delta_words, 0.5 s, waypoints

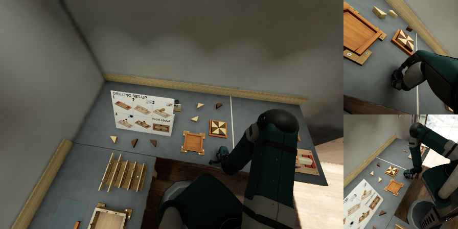R 319 931 219, 1 100 -1, 35 0 94, 22, tips 15 21 124, 16 72 125, 6 43 74. Base. Head 53 60. Camera 955, 0 87 50, 100 0 0

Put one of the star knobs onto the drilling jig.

R right 0 tipaway 0 close 19t500509499i500491499m500500499 B500500500
